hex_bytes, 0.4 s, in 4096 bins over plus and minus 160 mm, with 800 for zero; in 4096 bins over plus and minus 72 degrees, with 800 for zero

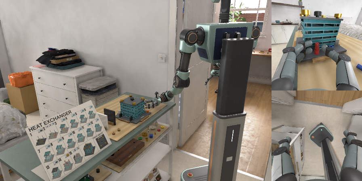R 704 632 1872, 0 100 -1, 90 0 -43, 126, tips 0 -80 143, 12 78 144, -12 79 144. L 58 693 1591, -82 5 -58, -58 1 82, 24, tips 0 21 146, 12 -20 147, -12 -20 147. Base. Camera 759, -1 33 94, 100 3 0

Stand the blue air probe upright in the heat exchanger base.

8008008008008008000008008008008008008008008008008238596E68767467BDCE0800800800800800800800800800800800800
